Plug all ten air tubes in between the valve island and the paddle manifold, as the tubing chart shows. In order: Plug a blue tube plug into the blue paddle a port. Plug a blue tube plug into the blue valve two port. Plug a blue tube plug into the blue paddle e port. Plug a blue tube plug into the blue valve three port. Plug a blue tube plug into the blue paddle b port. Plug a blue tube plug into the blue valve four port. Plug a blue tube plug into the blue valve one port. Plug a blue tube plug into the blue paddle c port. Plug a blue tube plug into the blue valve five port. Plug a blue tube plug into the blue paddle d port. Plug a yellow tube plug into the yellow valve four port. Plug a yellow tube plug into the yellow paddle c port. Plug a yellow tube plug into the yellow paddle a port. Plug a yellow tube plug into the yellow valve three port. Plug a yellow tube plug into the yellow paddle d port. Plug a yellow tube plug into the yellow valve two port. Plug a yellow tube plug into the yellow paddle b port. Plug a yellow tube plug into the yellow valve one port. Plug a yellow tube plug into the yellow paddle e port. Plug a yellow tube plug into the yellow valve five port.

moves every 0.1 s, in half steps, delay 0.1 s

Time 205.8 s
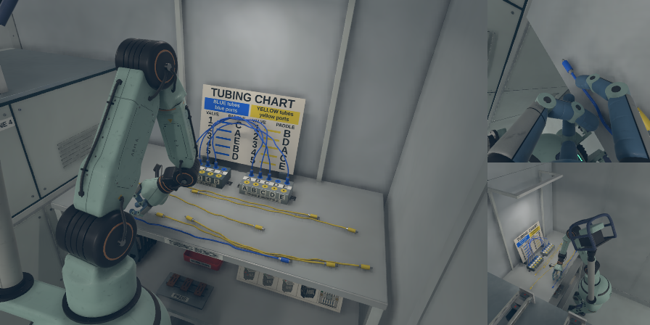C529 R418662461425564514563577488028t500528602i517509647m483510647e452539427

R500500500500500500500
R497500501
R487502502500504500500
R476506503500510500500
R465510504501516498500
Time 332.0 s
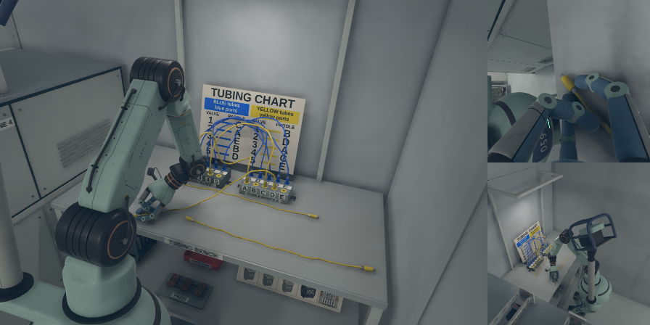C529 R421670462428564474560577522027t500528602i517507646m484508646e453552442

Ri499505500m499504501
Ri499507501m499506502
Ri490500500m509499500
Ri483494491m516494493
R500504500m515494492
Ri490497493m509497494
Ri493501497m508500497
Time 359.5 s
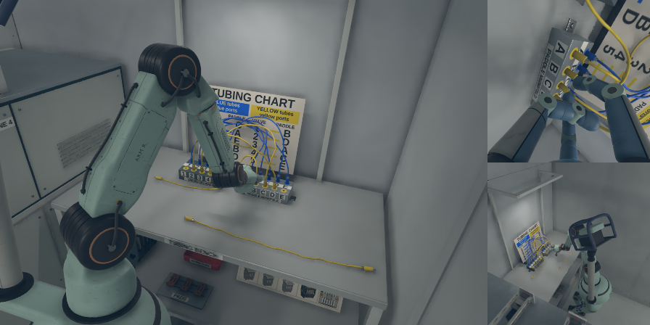C529 R515654488530557576531418549024t500529603i513507646m486508646e465539419

R455472455505504512500
R438460479507506525500
R423474505509510547500
R418496527509514566500
R424508535507518573500
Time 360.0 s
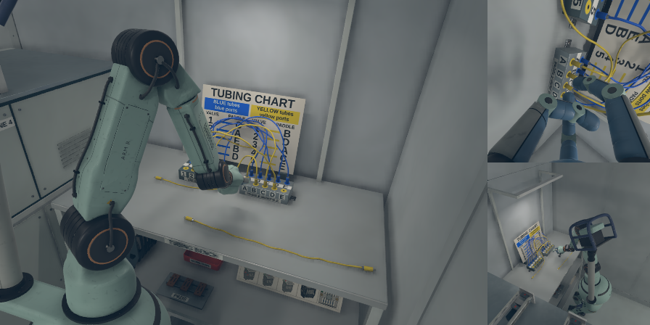C529 R500647479523558578549424543024t500529603i513507646m486508646e455531410

R429510533502522574500
R435510528497522572500
R437510529493524571500
R441510528489526570500
R444510527486526567500
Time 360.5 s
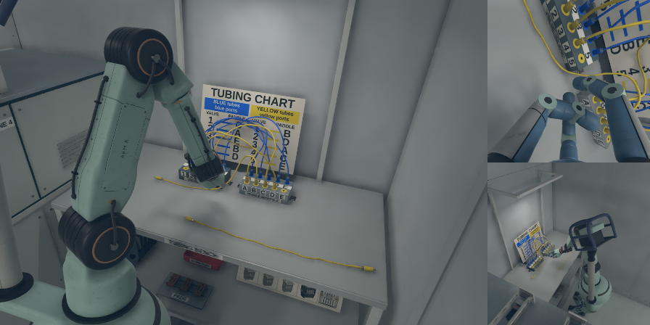C529 R480649487497565576593474526024t500529603i513507646m486508646e453531412

R444508527482526564500
R443508528479528562500
R442508530473528561500
R442510530472526556500
R440510532469528553500
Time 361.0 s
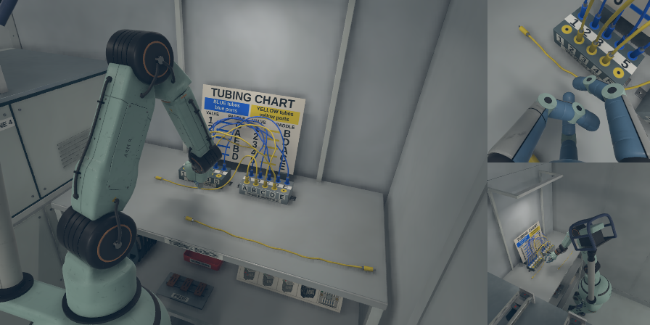C529 R463652494474570566594534500024t500529603i513507646m486508646e452533417

R439510535466528550500
R434510543462528547500
R433512548462526541500
R436518551467522532500
R443524549474516523500
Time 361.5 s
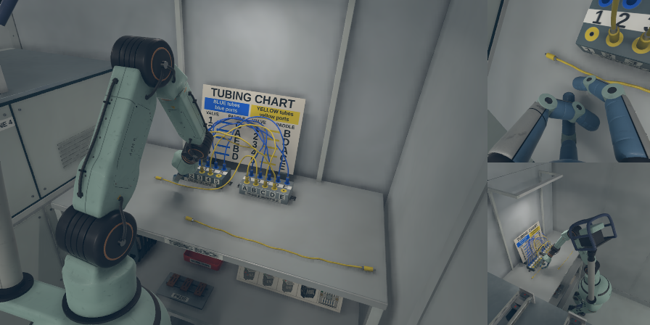C529 R445655505457575551566564461024t500529603i513507646m486508646e450538426

R458528535485508514500
R473528521
R489516509
hold
R500500500
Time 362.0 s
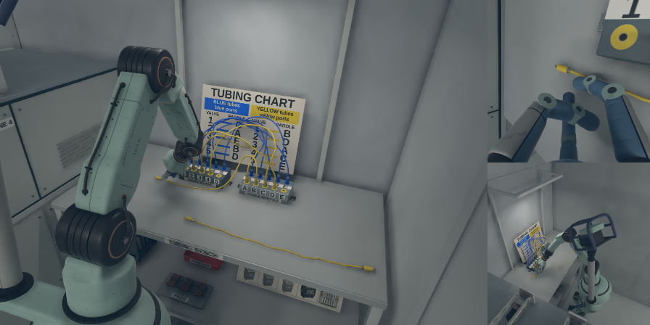C529 R434662513452576544556565448024t500529603i513507646m486508646e449544436

hold
Ri504502500m497502500
hold
Ri503502500
hold
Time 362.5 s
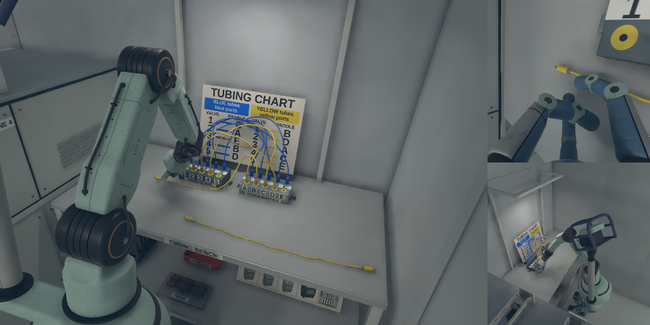C529 R434662513452576544555566449028t500529603i516509646m484509646e449545436

hold
hold
hold
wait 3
R490506512505500506500
R479512521511500512500
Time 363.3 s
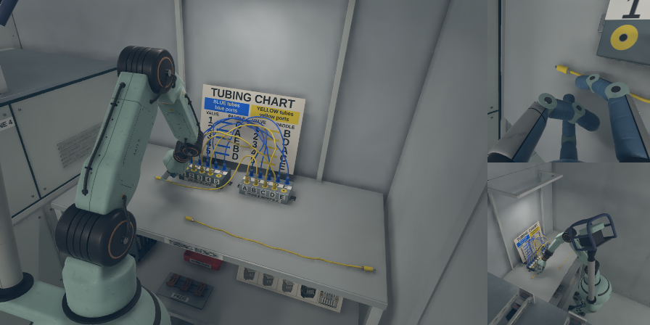C529 R434662513452576544555566449029t500529603i516509646m483510646e449544436

R473518525514500515500
R473522525514500515500
R480526519510500509500
R486528510
R490524505
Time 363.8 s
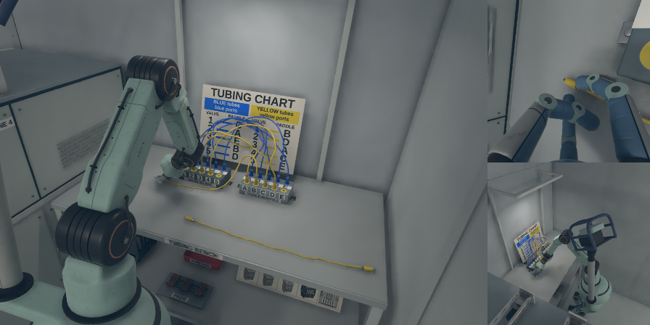C529 R428667519444565551548576456029t500529603i516509646m483510646e450552443

R496520501
R500512500
Rm500501501
Ri501503502m500503502
Ri501505503m500505503
Ri491498501m509499501
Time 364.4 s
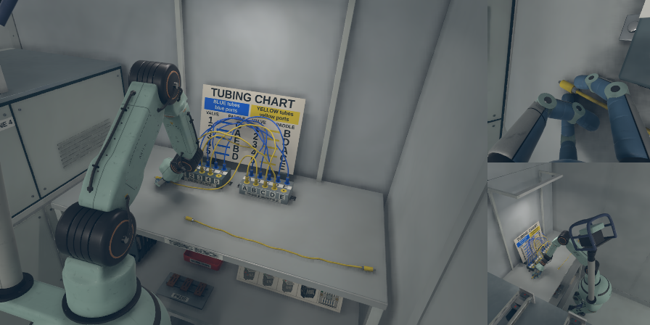C529 R427670520444564552547576456027t500529603i516508646m484508646e450555446

Ri483493491m517493491
Rm516494491
Ri488497492m512497493
Ri490501495m510501495
hold
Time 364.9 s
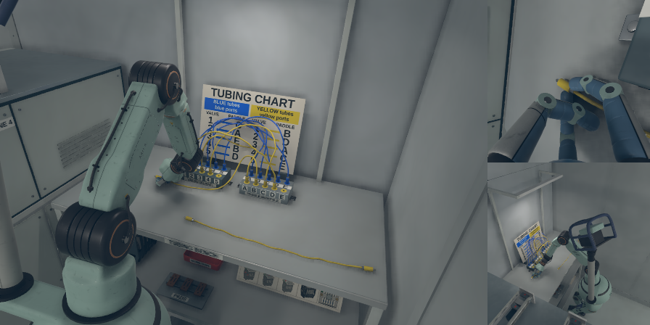C529 R427671520444565552547576456019t500529603i511503644m488503645e450555446

Rt500499499
hold
hold
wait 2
Ri490495497m511495496
Ri484492490m516493490
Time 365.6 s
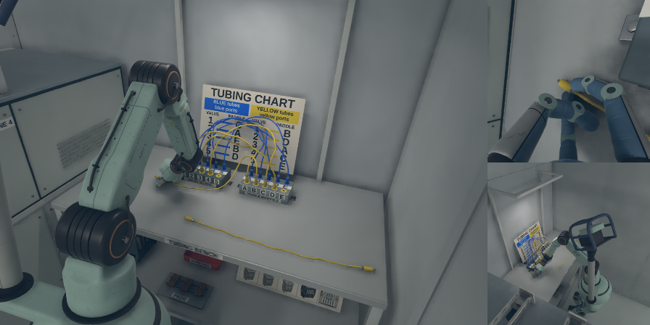C529 R427671520444565552547576456019t500528602i511505645m488505645e450555446

Rt500500501
Ri484496490m516496491
Ri485499492m515499492
Rt500500498
Rt500500497
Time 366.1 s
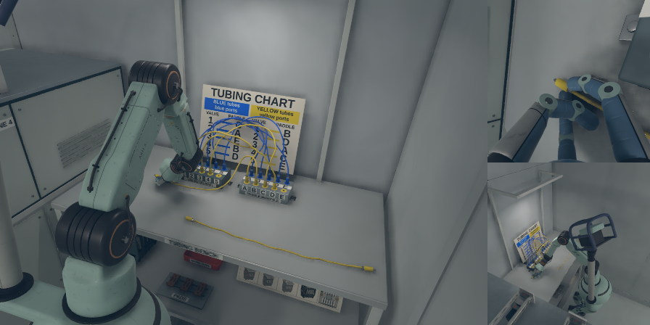C529 R427671520444565552547576456017t500528601i510501643m488501644e450555446

hold
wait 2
R497480491
R493460477498498499500
R486452445491488495500
R480454416483476488500
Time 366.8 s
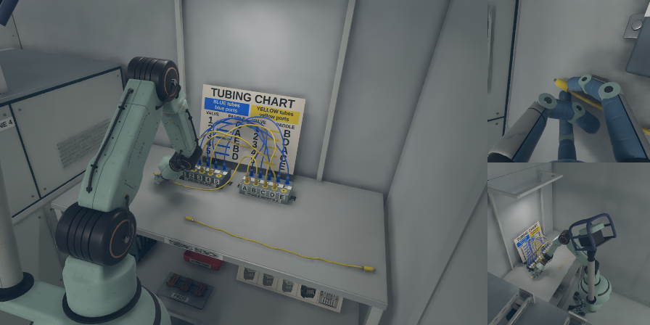C529 R425665516443566550549575456017t500528600i510501643m488501644e449548440

R475462398475466471500
R475472390474462454500
R483472392482462442500
R494468404492462437500
R522462444502466440500
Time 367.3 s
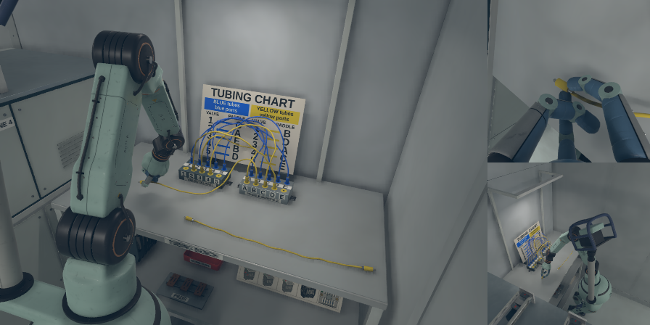C529 R421657489458588523580548463017t500528600i510501643m488501644e440534422

R547458489506472445500
R554464536499474448500
R552474570490476445500
R549486593487480435500
R546494602488484423500
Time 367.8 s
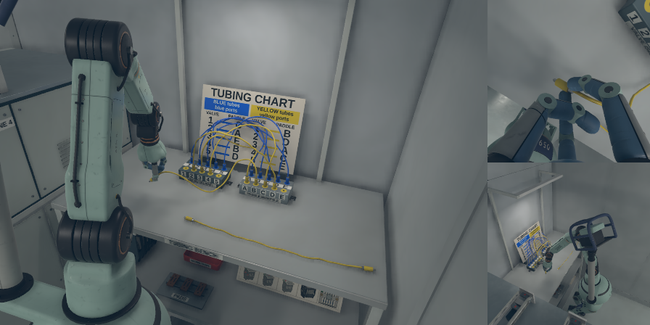C529 R432648488502599516599499489017t500528600i510501643m488501644e434529413

R543500605500488420500
R540506609511488424500
R534514599516490440500
R527518582519494460500
R521518561513496479500
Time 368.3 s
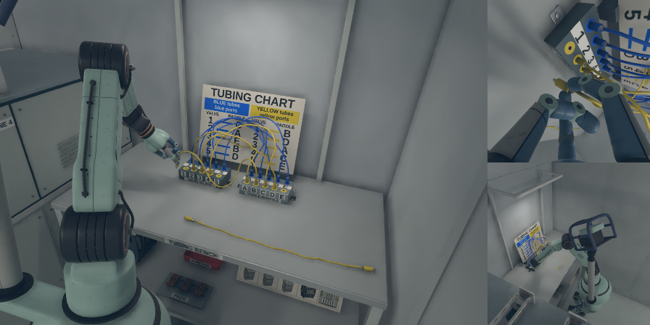C529 R446649518562575521577437498017t500528600i510501643m488501644e424547441

R516516543
R509510524503498497500
hold
hold
hold
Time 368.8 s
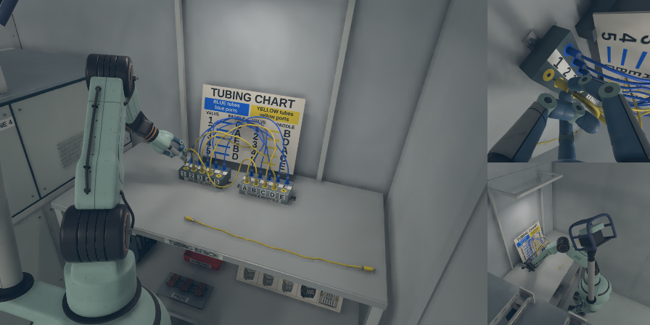C529 R449651526566570525573432496017t500528600i510501643m488501644e423552445

R500508500
R500514500
R500514500
R500512500
R500510500
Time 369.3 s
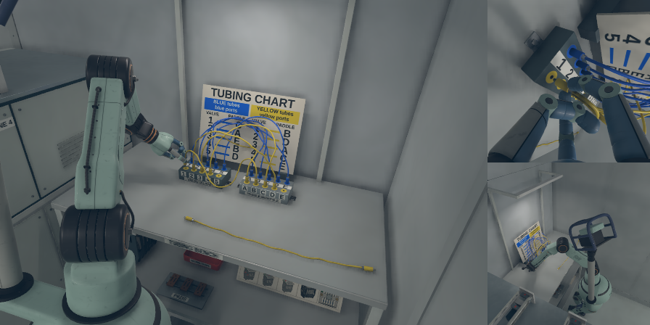C529 R449654526566570526573432496017t500528600i510501643m488501644e423553446

R500510500
R498508499499500496500
R497504497501500490500
R495502496502500488500
R494502498501500490500
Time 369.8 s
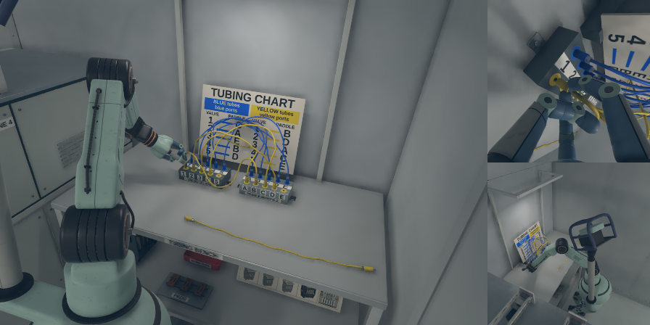C529 R449656526569568526571429496017t500528600i510501643m488501644e422554448

R498502499502500494500
hold
hold
R500500500
hold
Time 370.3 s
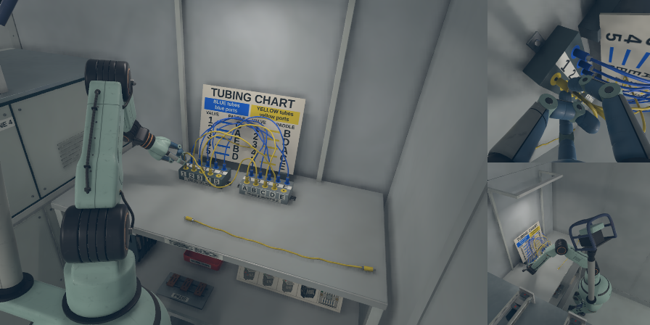C529 R448656526572564527567426495017t500528600i510502644m488501644e421556449

hold
R503502499
R504504499
R503510499
R499514497
R498516499
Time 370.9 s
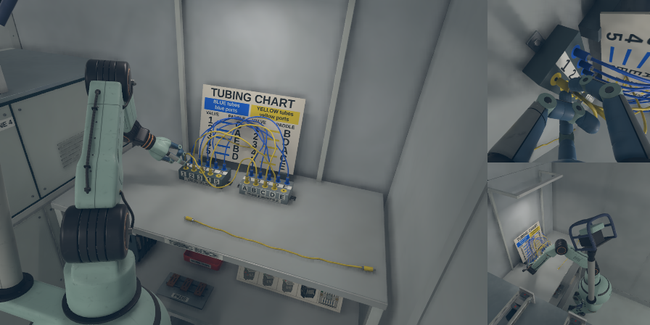C529 R449656525572564527567426495017t500528600i510503644m489501644e421556449

R500520500
R500520500
R500518500i484493491
hold
R502508501t500500501m513496493
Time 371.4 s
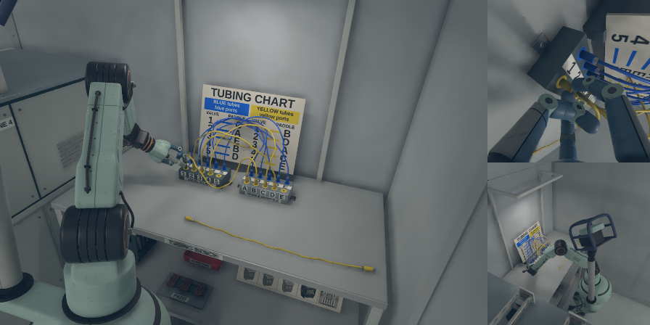C529 R448659525572564527567426495019t500528600i511507645m490504644e420557450

R504498501
R504488501t500500502
R504488501m513498493
hold
hold
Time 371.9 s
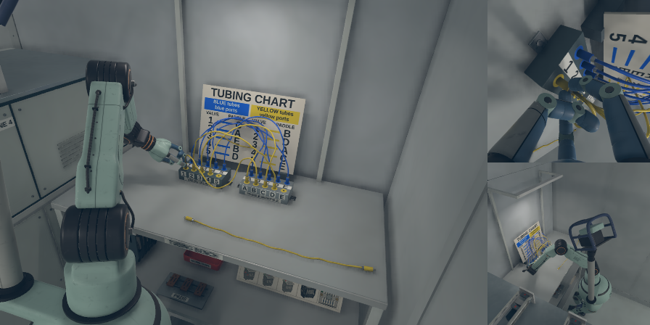C529 R449657525572564526567426496017t500528601i510502644m489500643e421556449

hold
Rt500500498i505504500m495504499
Ri507504499m493504499
Rm493504499
Ri508505500m492505499
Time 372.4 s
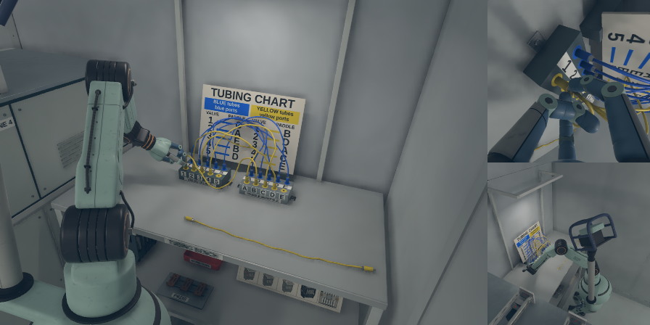C529 R449657525572564527567426495021t500528600i512503642m485502642e421556449

Rt500500501i506506503m496505503
Rt500500502i503505504m500505504
Ri499502503m504502503
Rt500500502i498501502m503502502
hold
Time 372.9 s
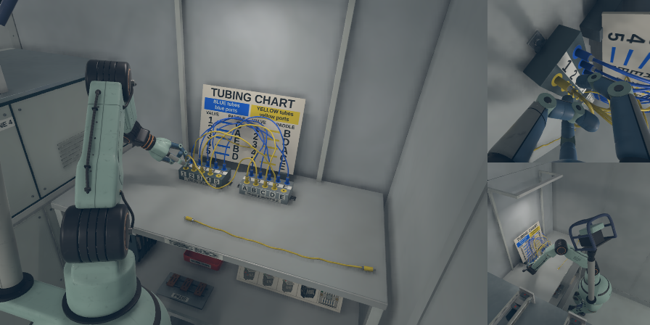C529 R449657525572564527567426495029t500528602i518509646m482508645e421556449

hold
R498494499m501500501
R494486498
R487482494
R478482491
R464482487
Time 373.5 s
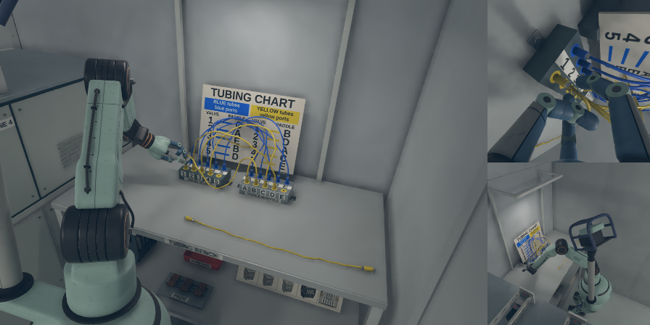C529 R448654525572564527567426496028t500528603i517510646m483509647e420554448

R453482483
R446484479
R446484473498500499500
R467482450492496498500
R496482425487492496500
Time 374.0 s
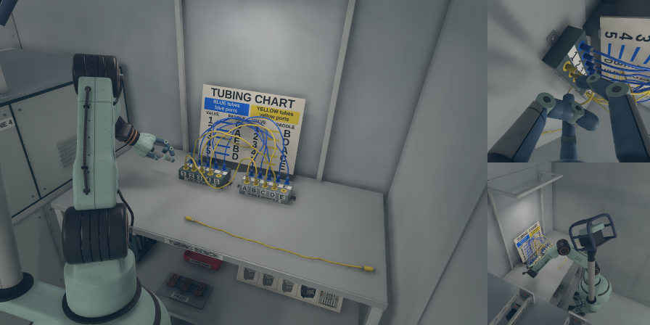C529 R435650519572564527567426496028t500528603i517510646m484509647e415551443

R542490417474484490500
R581498422459478485500
R602504429450474485500
R607506433446472485500
R606508434443470489500
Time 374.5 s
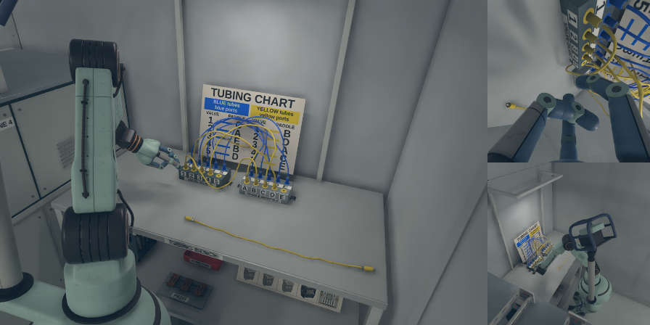C529 R449647499574563521557423529028t500528603i517510646m484509647e422541433

R606508436440468490500
R606506436440468490500
R606506436440466492500
R606508436439464494500
R606506436437464495500
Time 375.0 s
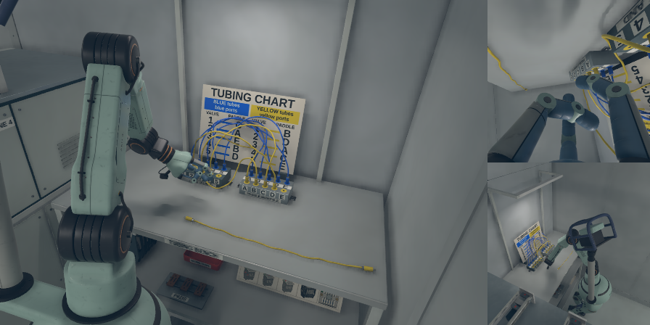C529 R478650481576565509532451581028t500528603i517510646m484509647e434536427

R606506436435464499500
R607506437437462501500
R607506437437462501500
R607506437438462504500
R607508437439462506500
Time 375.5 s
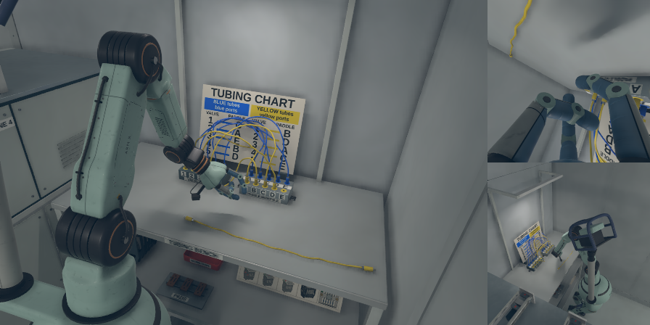C529 R508651463575566497498507600028t500528603i517510646m484509647e446535423

R607508439442464505500
R607506439446464506500
R607506437447466509500
R608506435450466507500
R607506437452468506500
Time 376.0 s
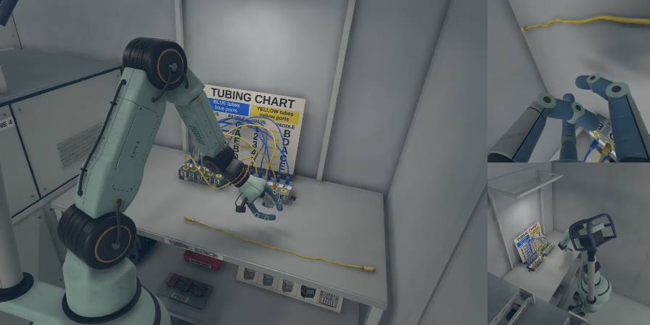C529 R537654445573567487463555575028t500528603i517510646m484509647e460538421

R607506437456472507500
R607508439460474508500
R607510439465476506500
R602512441470480503500
R589516450476486503500
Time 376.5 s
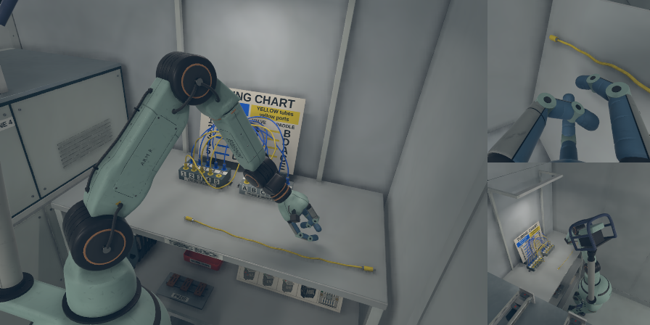C529 R567656428572566479442574536028t500528603i517510646m484509647e476544417

R573520460483490501500
R552524474490496499500
R534524485
R519516493
hold
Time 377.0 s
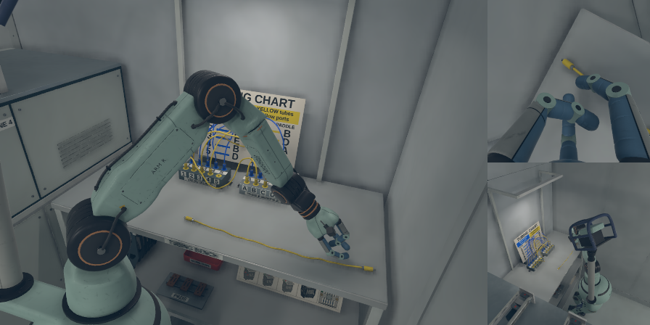C529 R584661418572565475439576520028t500528603i517510646m484509647e489552416

hold
hold
hold
hold
R512502495500496500500
R523506488500492500500
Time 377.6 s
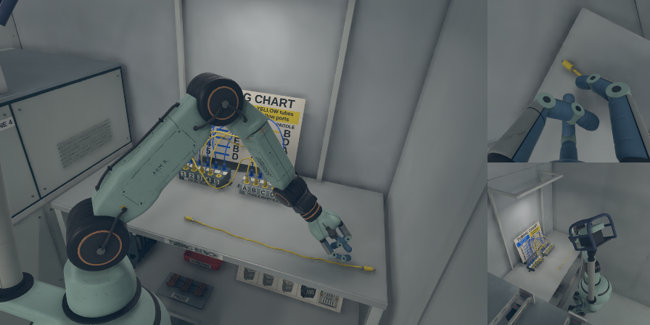C529 R585662418573564476439577521028t500528603i517510646m484509647e489553416

R529510482500486500500
R531512480500480500500
R528518484500484500500
R523520488
R517522493
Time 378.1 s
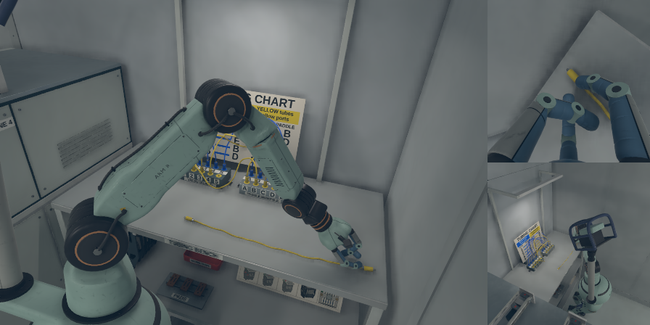C529 R593665414575564485437577513028t500528603i517510646m484509647e495556412

R509522497
R504518499
R502514501
R500508500
Ri500500501
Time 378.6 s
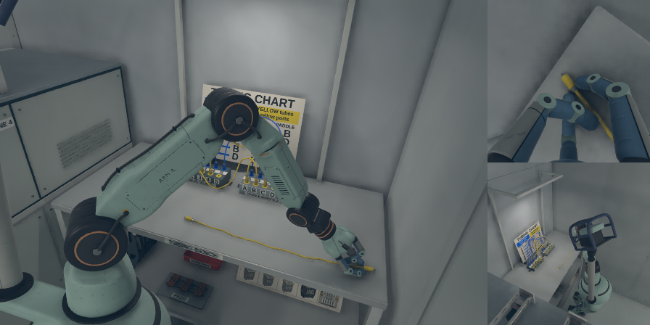C529 R595670413575564485437577512028t500528603i517509646m484509647e498560412

Ri500501501m499502500
Ri500503502m499504500
Ri491497501m509498501
Ri484492491m515493493
Rm514493493
Ri489494491
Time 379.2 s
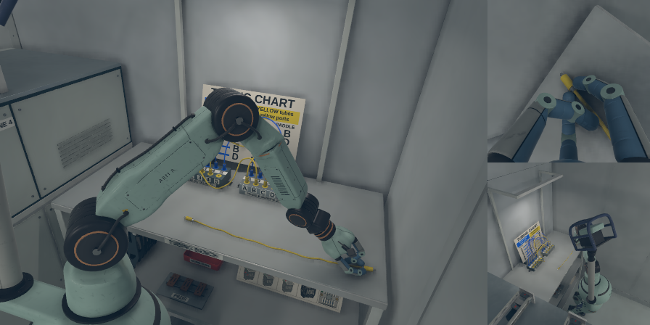C529 R595671413575564485437577512019t500528603i510506646m489507647e498560412

Ri492500496m508500497
Ri492502497
Rt500500498m508501497
Rt500500497i492500496m508499496
hold
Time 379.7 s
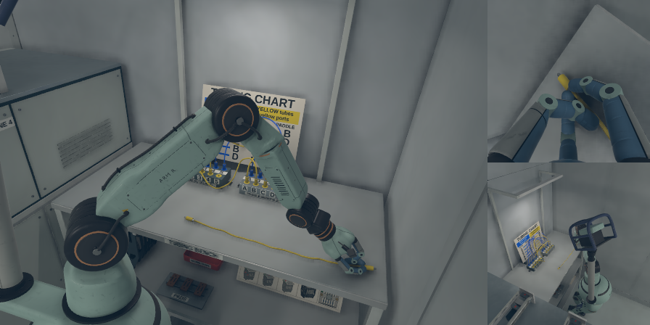C529 R595671413575564485437577512016t500528602i509504644m490505645e498560412

hold
hold
Rt500500501i489495495m511495495
Rt500500502i484493490m516493490
hold
Rt500500502i485497490m515496491
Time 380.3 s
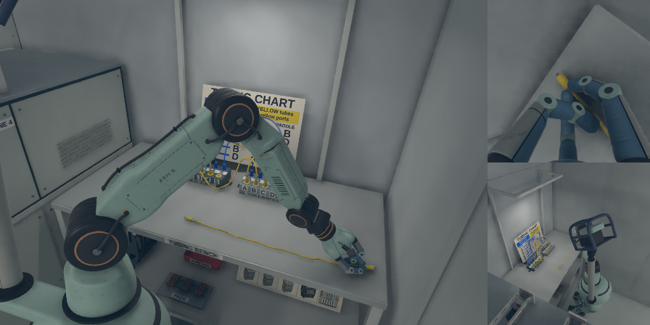C529 R595671413575564485437577512015t500528601i509501643m490502644e498560412

Ri485499491m515498492
Rt500500498
hold
hold
hold
hold
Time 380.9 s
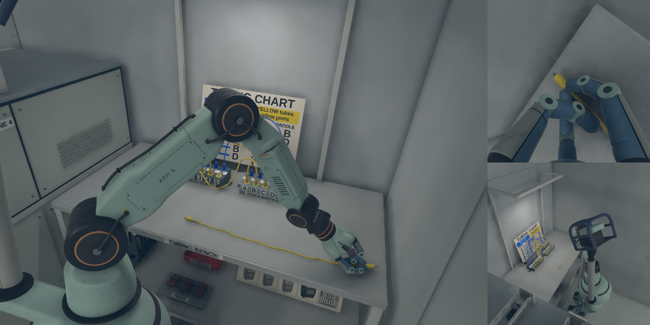C529 R595671413575564485437577512015t500528600i508499642m490500643e498560412

R499480504
R493458510
R476446530504506499500
R461446553509514499500
R447458571513522504500
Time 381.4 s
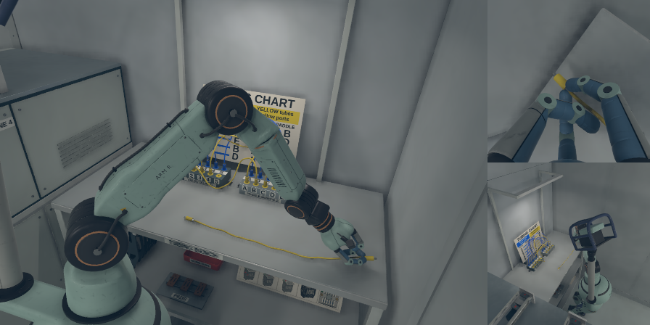C529 R593663416575564485438577514015t500528600i508499642m490500643e493555412

R439470582522526511500
R442478578533526516500
R447482571538526520500
R450482566539528523500
R453482565541528523500
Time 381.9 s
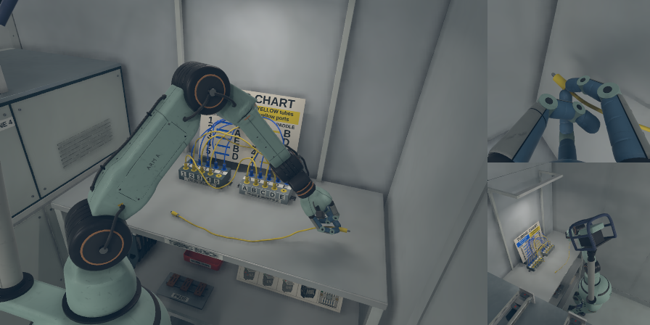C529 R576655438562577486437560549014t500528600i508499642m490501643e480546418

R453484563538530526500
R456484562534532532500
R456486562533532542500
R456486560535530550500
R456486560540524560500
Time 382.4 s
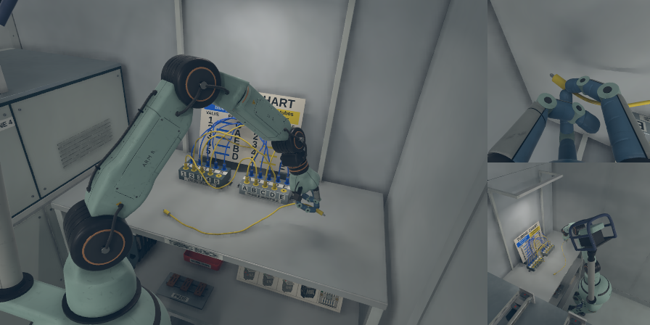C529 R563651454538592498444525579014t500528600i508499642m491501643e477545418

R458486562544518568500
R458486562552510570500
R458490560559504566500
R463496566565502562500
R469502574565500554500
